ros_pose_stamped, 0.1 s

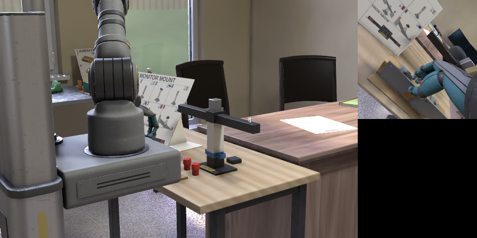R 337 361 118, 1 0 -100, 100 1 1, 17, tips 12 25 105, 20 54 105, 5 54 105. Base. Camera -418 -994 514, 53 82 -22, 83 -55 -2
pose: {position: {x: 0.3369, y: 0.3610, z: 0.1176}, orientation: {x: 0.703, y: 0.711, z: 0.002, w: 0.003}}
gripper: {position: 0.0166}
thumb: {thumb_x: 0.0124, thumb_y: 0.0246, thumb_z: 0.1045}
index: {index_x: 0.0201, index_y: 0.0537, index_z: 0.1054}
middle: {middle_x: 0.0052, middle_y: 0.0537, middle_z: 0.1050}
base: {forward: 0.0000, left: 0.0000, turn_left: 0.000}

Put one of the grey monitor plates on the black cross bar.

pose: {position: {x: 0.3372, y: 0.3607, z: 0.1061}, orientation: {x: 0.703, y: 0.711, z: 0.003, w: 0.003}}
gripper: {position: 0.0164}
thumb: {thumb_x: 0.0123, thumb_y: 0.0246, thumb_z: 0.1048}
index: {index_x: 0.0202, index_y: 0.0539, index_z: 0.1054}
middle: {middle_x: 0.0052, middle_y: 0.0539, middle_z: 0.1051}
